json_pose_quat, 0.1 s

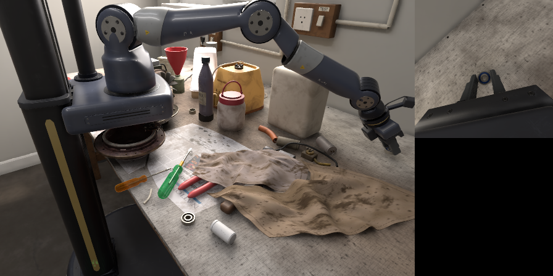R 751 -383 36, 60 -18 -78, -29 -96 0, 31. Base. Camera -24 -812 461, 33 81 -49, 93 -38 0
{"arm": {"position": [0.751, -0.383, 0.036], "rotation": [0.048, 0.934, -0.140, 0.326], "gripper": 0.031}, "base": [0.000, 0.000, 0.000]}

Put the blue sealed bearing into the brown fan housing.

{"arm": {"position": [0.735, -0.377, 0.071], "gripper": 0.026}}
